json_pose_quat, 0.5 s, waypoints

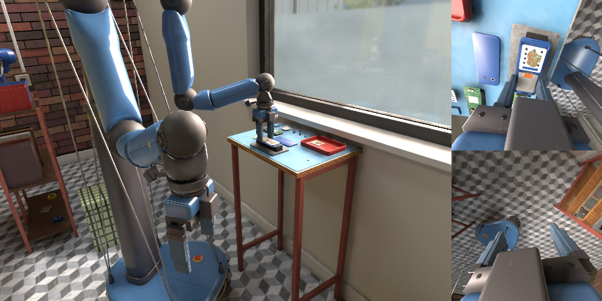R 452 -450 111, 0 0 -100, 0 -100 0, 94. L 378 308 42, 0 0 -100, -59 -81 0, 43. Base. Camera 694 -839 495, -37 84 -39, 93 38 -6
{"right": {"position": [0.452, -0.450, 0.111], "rotation": [0.000, -1.000, 0.000, 0.000], "gripper": 0.094}, "left": {"position": [0.378, 0.308, 0.042], "rotation": [0.002, -0.951, 0.309, -0.001], "gripper": 0.043}, "base": [0.000, 0.000, 0.000]}

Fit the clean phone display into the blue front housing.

{"right": {"position": [0.453, -0.450, 0.111]}, "left": {"position": [0.381, 0.306, 0.055], "rotation": [0.002, -0.951, 0.309, 0.000], "gripper": 0.050}}
